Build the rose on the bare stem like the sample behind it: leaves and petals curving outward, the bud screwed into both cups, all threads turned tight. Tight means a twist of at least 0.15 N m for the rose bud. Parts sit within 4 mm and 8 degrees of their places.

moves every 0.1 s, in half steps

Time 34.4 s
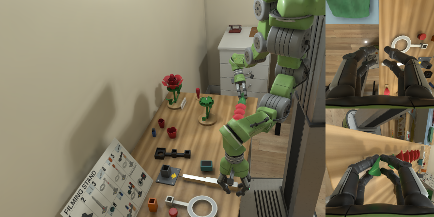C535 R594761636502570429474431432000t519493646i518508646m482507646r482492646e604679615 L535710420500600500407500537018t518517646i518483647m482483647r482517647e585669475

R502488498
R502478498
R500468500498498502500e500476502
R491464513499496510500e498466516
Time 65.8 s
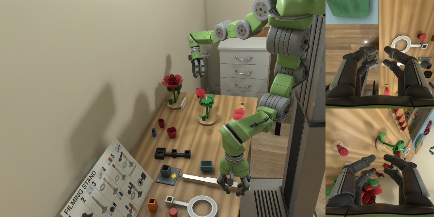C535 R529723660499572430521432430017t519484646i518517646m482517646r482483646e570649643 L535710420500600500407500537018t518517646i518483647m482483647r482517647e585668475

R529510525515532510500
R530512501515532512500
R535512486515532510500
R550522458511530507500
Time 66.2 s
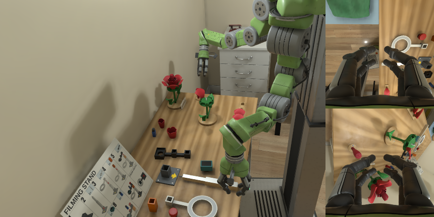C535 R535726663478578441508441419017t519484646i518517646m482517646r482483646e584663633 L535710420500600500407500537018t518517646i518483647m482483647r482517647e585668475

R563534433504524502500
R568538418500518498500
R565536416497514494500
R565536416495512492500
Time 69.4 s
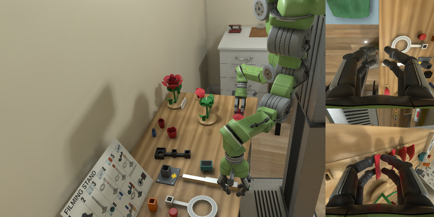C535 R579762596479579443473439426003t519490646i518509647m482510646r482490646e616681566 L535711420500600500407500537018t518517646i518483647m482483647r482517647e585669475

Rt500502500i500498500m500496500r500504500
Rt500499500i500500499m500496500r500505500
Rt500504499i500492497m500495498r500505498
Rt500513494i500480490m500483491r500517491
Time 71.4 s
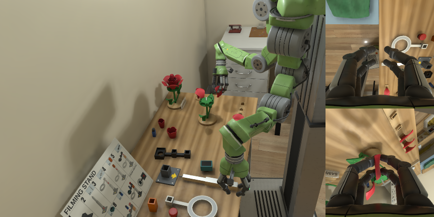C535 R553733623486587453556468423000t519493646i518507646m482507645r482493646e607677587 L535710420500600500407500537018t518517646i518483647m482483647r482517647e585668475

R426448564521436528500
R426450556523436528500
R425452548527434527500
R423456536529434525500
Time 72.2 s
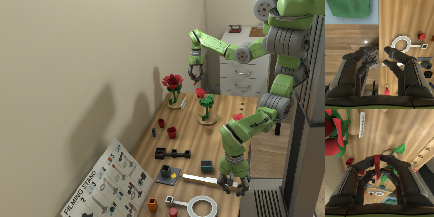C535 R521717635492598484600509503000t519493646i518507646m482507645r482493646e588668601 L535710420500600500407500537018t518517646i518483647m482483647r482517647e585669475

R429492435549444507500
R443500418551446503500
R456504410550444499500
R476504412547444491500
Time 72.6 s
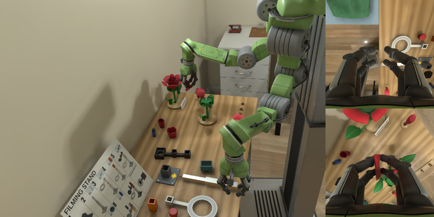C535 R509717619492598518589500545000t519493646i518507646m482507645r482493646e587670591 L535711420500600500407500537018t518517646i518483647m482483647r482517647e585669475

R497506418545442485500
R520506425540442480500
R539506431535442472500
R558504437531442467500
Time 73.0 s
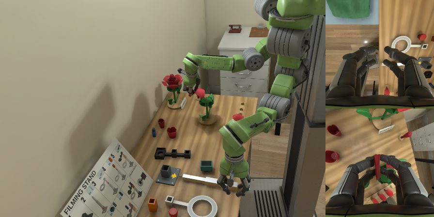C535 R513718604495590543560469573000t519493646i518507646m482507645r482493646e592670584 L535711420500600500407500537018t518517646i518483647m482483647r482517647e585669475

R568504442528442463500
R577504445526442457500
R575508450523446455500
R561518465518460464500
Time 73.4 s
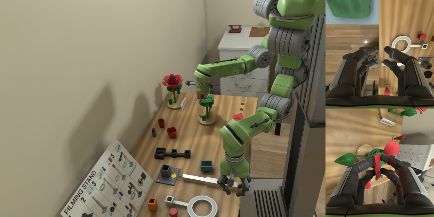C535 R529719593500582558515443581000t519493646i518507646m482507645r482493646e601666582 L535711420500600500407500537018t518517646i518483647m482483647r482517647e585668475

R542530483511474475500
R522530498504488485500
R509522505
R503510506
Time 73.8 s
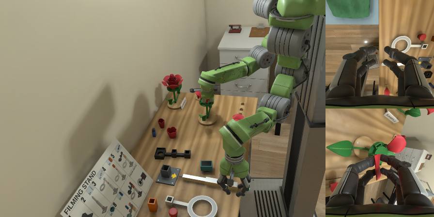C535 R532724592502579561503439579000t519493646i518507646m482507645r482493646e602667582 L535711420500600500407500537018t518517646i518483647m482483647r482517647e585668475

hold
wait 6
R502500502
hold
hold
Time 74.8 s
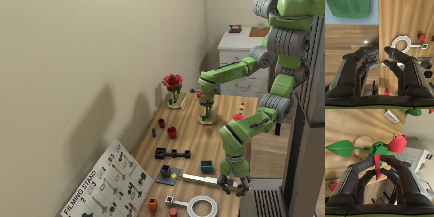C535 R532724592502579561503439579000t519493646i518507646m482507645r482493646e603667582 L535711420500600500407500537018t518517646i518483647m482483647r482517647e585669475

R502502504
R502508504500502500500
R500512502
R500516502i501469481
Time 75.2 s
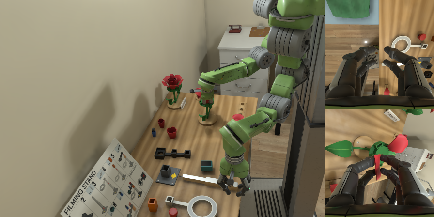C535 R533726593503579561504439579000t519493646i518507646m482507645r482493646e602668582 L535711420500600500407500537018t518517646i518483647m482483647r482517647e585669475

R500516502500500502500
R504516502
R504512502
R502510502
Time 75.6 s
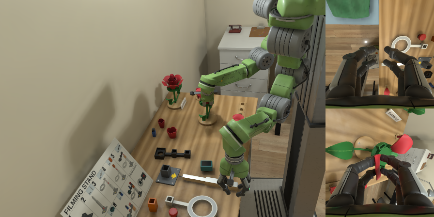C535 R532729593502579561504439579000t519493646i518507646m482507645r482493646e602669582 L535711420500600500407500537018t518517646i518483647m482483647r482517647e585669475

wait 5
Rt500511494i500483492m500484492r500516492
Rt501500500i500499500m500499500r500501500
Rt500499500i500501500m500501500r500499500
Rt500499500i500501500m500501500r500499500
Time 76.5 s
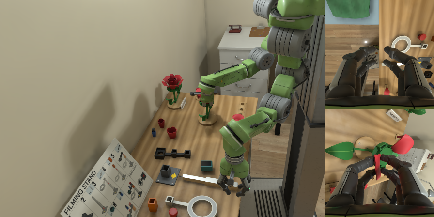C535 R532730592502579561504439579001t519491646i518509647m482509646r482491646e602669582 L535711420500600500407500537018t518517646i518483647m482483647r482517647e585669475

Rt500498499i500501499m500501499r500499499
Rt500498500i500502500m500502500r500498500
Rt500493500i500508499m500507500r500492500
Ri500508500m500507501
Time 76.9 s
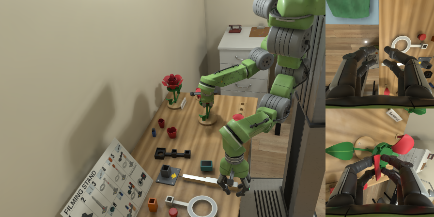C535 R532730593502579561504439579008t519488646i518512646m482512646r482488646e602669582 L535711420500600500407500537018t518517646i518483647m482483647r482517647e585669475

Ri500506500
Rt499498501i500502501r500498501
hold
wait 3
R502494498 L502480500
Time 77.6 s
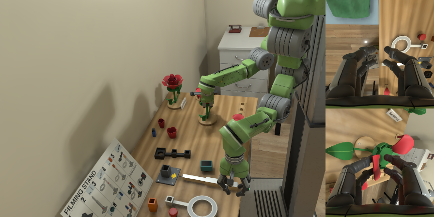C535 R532730593502579561504439579018t518483647i518517647m482517646r482483647e602669582 L535711420500600500407500537018t518517646i518483647m482483647r482517647e585668475

R503486492 L502464498
R502474478 L502470500
R500464466498502500500
R497448458494508503500
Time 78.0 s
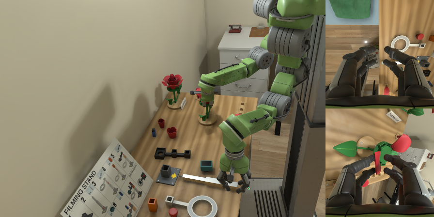C535 R532725588502580561505439579018t518483647i518517647m482517647r482483647e601667581 L535706420500600500407500537018t518517646i518483647m482483647r482517647e584666475

R494440462486520503500
R487448495476538505500
R484462536468554505500
R483472564469564507500
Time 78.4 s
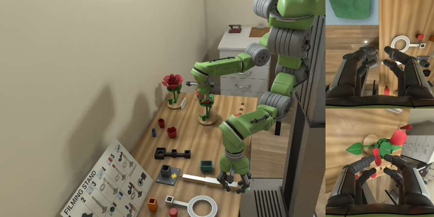C535 R530715586513588546527453584018t518483647i518517647m482517647r482483647e596662581 L535706419500600500407500537018t518517646i518483647m482483647r482517647e584666475

R484476576473568509500
R485478588479568512500
R488482598486566518500
R491488606492564523500e493504529
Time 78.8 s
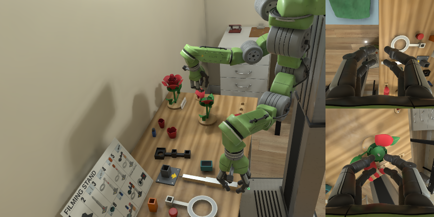C535 R527711603521596521569470566018t518483647i518517647m482517647r482483647e590660586 L535706420500600500407500537018t518517646i518483647m482483647r482517647e584666475

R493492607497560525500e497506528
R504492608499556524500e503516526 Le500492500
R516494607499550524500
R533496603498542520500
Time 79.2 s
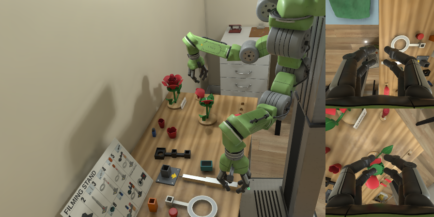C535 R527709626510599511594487532018t518483647i518517647m482517647r482483647e591663592 L535706420500600500407500537018t518517646i518483647m482483647r482517647e584665475

R549498597498536516500
R564496590497528512500
R575496580495520509500
R584498571494512505500
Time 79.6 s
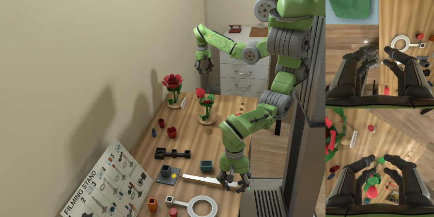C535 R539709645502600506599497511018t518483647i518517647m482517647r482483647e596666595 L535706420500600500407500537018t518517646i518483647m482483647r482517647e584665475

R587498565496508502500
R589498561496506500500
R591498559496506500500
R584498555496504498500
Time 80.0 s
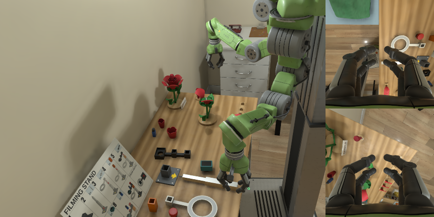C535 R557709658500600502600500506018t518483647i518517647m482517647r482483647e601665596 L535706420500600500407500537018t518517646i518483647m482483647r482517647e584665475

R576500548496504498500
R554500536
R535500522500502500500
R515498508
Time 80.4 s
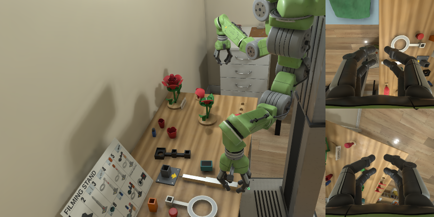C535 R569709666500600500600500504018t518483647i518517647m482517647r482483647e602663599 L535706420500600500407500537018t518517646i518483647m482483647r482517647e584665475

R506498501
hold
hold
hold
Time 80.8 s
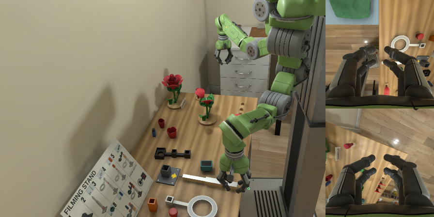C535 R570709666500600500600500503018t518483647i518517647m482517647r482483647e603663598 L535706420500600500407500537018t518517646i518483647m482483647r482517647e584665475

hold
L502500500
R500500498 L502502500
L502502500
hold
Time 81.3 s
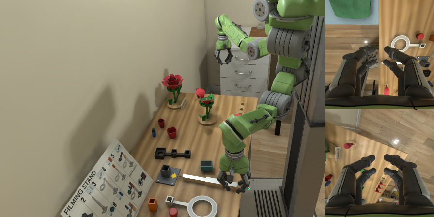C535 R569709666500600500600500503018t518483647i518517647m482517647r482483647e603663598 L535706420500600500407500537018t518517646i518483647m482483647r482517647e584665475

hold
B500500498
B499498489
B498495476
B498493462
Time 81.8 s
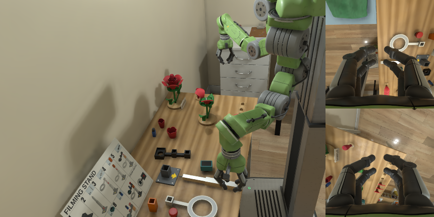C535 R574708668501600501600499500018t518483647i518517647m482517647r482483647e605663600 L532706423500600500408500540018t518517646i518483647m482483647r482517647e583665477

R505502505 L505496505 B497491451
B496489440
B495488432
B495487426
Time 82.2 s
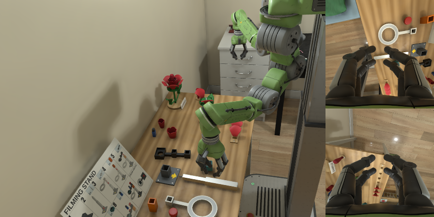C535 R600709678501600500599499483018t518483647i518517647m482517647r482483647e619663606 L517706444500600500416500554018t518517646i518483647m482483647r482517647e576665488

B494486423
B494486422
B494486424
B495487428
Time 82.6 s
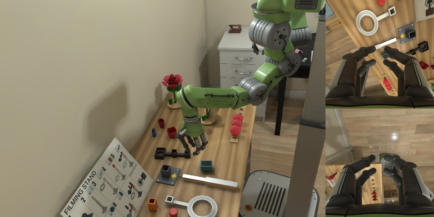C535 R637709685500600500592500462018t518483647i518517647m482517647r482483647e639663610 L503706475500600500431500572018t518517646i518483647m482483647r482517647e571665505

B496488435
B496490444
B497492455
B498494467
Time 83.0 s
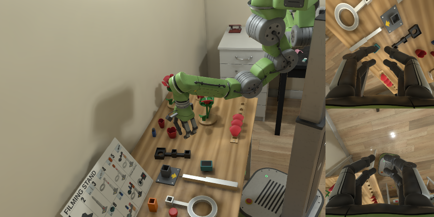C535 R664709685500600500585500447018t518483647i518517647m482517647r482483647e654663610 L498706501500600500444500583018t518517646i518483647m482483647r482517647e569665518

B499497481
hold
hold
hold
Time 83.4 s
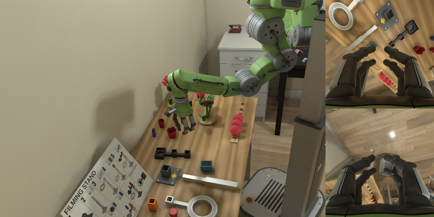C535 R670709684500600500583500444018t518483647i518517647m482517647r482483647e657663610 L497706505500600500446500584018t518517646i518483647m482483647r482517647e569665521

hold
hold
hold
L504508507498494504500
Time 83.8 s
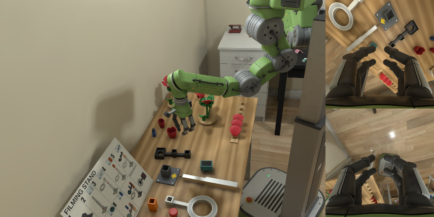C535 R669709684501600500583500444018t518483647i518517647m482517647r482483647e656663610 L497706505500600500446500584018t518517646i518483647m482483647r482517647e569665521

L506522516497486508500
L513544532495474515500
L519562548493462520500
L532570562493450522500
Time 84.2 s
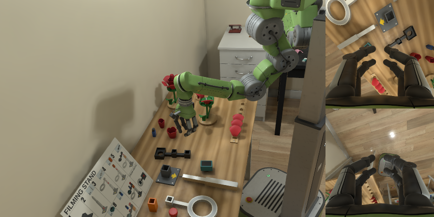C535 R669709684501600500583500444018t518483647i518517647m482517647r482483647e656663610 L499715512491599495432497574018t518517646i518483647m482483647r482517647e578674523

L543566571492444521500
L556560576494440517500
L561552577494440514500
L567546574495440513500
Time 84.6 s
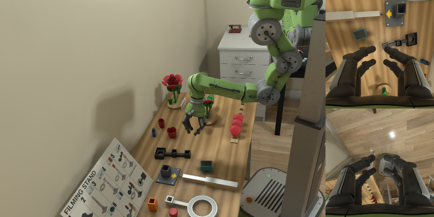C535 R670709684501600500583500444018t518483647i518517647m482517647r482483647e656663610 L509727527483597483409491540018t518517646i518483647m482483647r482517647e594681522

L569542576495442513500
L571540576494442511500
L573536574494442511500
L574534573494442511500
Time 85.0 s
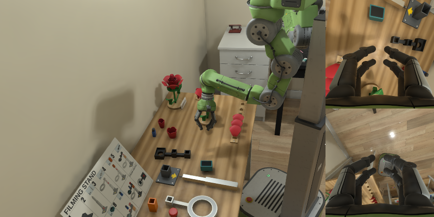C535 R670709684501600500583500444018t518483647i518517647m482517647r482483647e656663610 L524736543483594471402482501018t518517646i518483647m482483647r482517647e597683516

L574532576492444510500
L577530576492444510500
L577528576494444511500
L579526575492444512500
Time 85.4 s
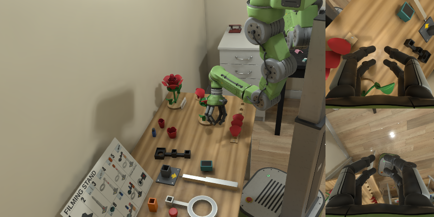C535 R670709684501600500583500444018t518483647i518517647m482517647r482483647e656663610 L541742558488590459411472464018t518517646i518483647m482483647r482517647e589685518

L580524576489446512500e464494565
L578524577488446514500e468484578
L580522576488446516500e476480587
L580522576488448516500e484484593
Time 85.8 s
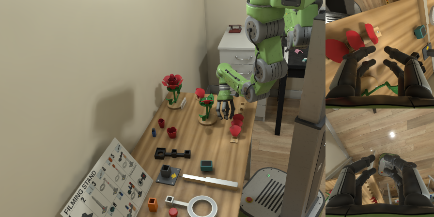C535 R670709684500600500583500444018t518483647i518517647m482517647r482483647e656663610 L558747574494584447434457438018t518517646i518483647m482483647r482517647e582683534

L579520575488450516500e488486597
L574520570486452518500e494486597
L566516561488458516500e498484591
L549510545492468512500e501486567
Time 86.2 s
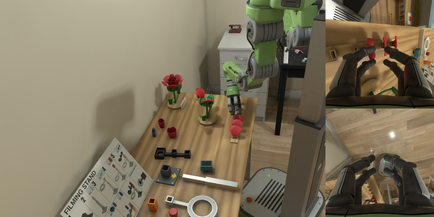C535 R670709684501600500583500444018t518483647i518517647m482517647r482483647e656664610 L573752588501578437464442427018t518517646i518483647m482483647r482517647e581679554

L531506528495480507500
L514502512500490503500
hold
L500498497501498499500
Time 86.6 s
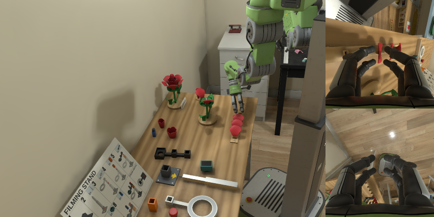C535 R670709684500600500583500444018t518483647i518517647m482517647r482483647e656664610 L578753592504576436473439426018t518517646i518483647m482483647r482517647e582679560

hold
hold
hold
hold
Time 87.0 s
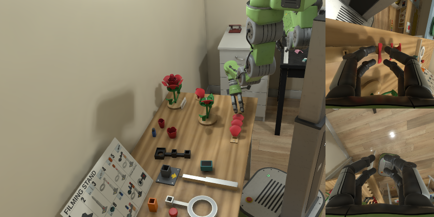C535 R670709684500600500583500444018t518483647i518517647m482517647r482483647e656664610 L578753592505576436473439426018t518517646i518483647m482483647r482517647e582679560

hold
L497496497
hold
L499496496
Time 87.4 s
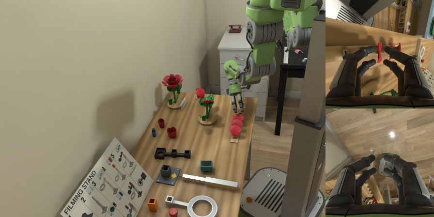C535 R670709684500600500583500444018t518483647i518517647m482517647r482483647e656664610 L577752592505577436473439425018t518517646i518483647m482483647r482517647e582678560

hold
hold
L499506493
L495514486e499498493
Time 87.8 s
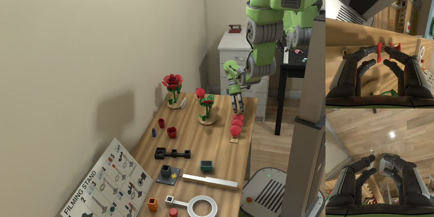C535 R670709684500600500583500444018t518483647i518517647m482517647r482483647e656664610 L577753591505576436473439425018t518517646i518483647m482483647r482517647e582679559

L490524474e498502486
L489530467
L490532466
L491526473t500498500i500503500m500503500r500497500
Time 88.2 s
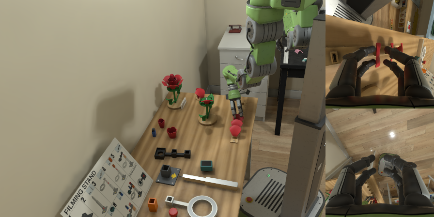C535 R670709684500600500583500444018t518483647i518517647m482517647r482483647e656663610 L575759586505576436473439426018t518517646i518483647m482483647r482517647e581680556

L494520481t500495500i500505500m500505500r500495500
L496512490i500505500m500505500r500495500
L497504494t500495500i500505500m500505500r500494500
Lt500495500i500505500m500505500r500494500
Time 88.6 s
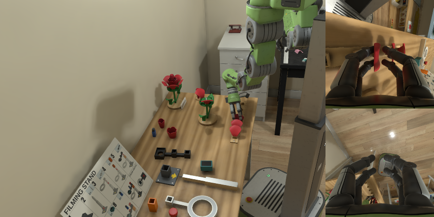C535 R670709684500600500583500444018t518483647i518517647m482517647r482483647e656663610 L574762583505576436473439426008t518512646i518488647m482488647r482512647e581682554

Lt500495500i500505500m500505500r500494500
Lt500495500i500506500m500505500r500494500
Lt500497498i500506497m500506497r500494497
Lt500488494i500519490m500519490r500481490
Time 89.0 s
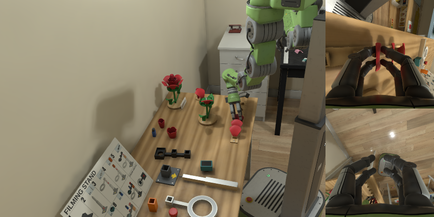C535 R670709684500600500583500444018t518483647i518517647m482517647r482483647e656663610 L574762583505576436473439425000t518508647i518492647m482492647r482508647e581682554

Lt500480488i500529481m500529481r500471481
Lt500478487i500531480m500532480r500468479
hold
Lm500531481
hold
